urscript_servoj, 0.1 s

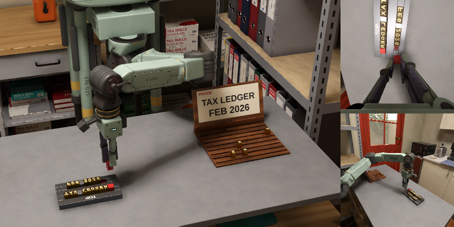R joints -29 106 77 97 72 101 15, 684 -188 91, 0 1 -100, -100 -5 0, 16. Torso joints 597. Base. Camera 1943 -467 998, -81 29 -51, 34 94 0
servoj([-0.5028, 1.8512, 1.3474, 1.6975, 1.2572, 1.7544, 0.2664])
rq_move(221)
set_torso([0.597])
set_base([0.000, 0.000, 0.0000])

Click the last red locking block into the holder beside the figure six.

servoj([-0.4565, 1.8298, 1.3668, 1.6758, 1.2846, 1.7378, 0.3377])
rq_move(236)
set_base([0.000, 0.000, 0.0001])
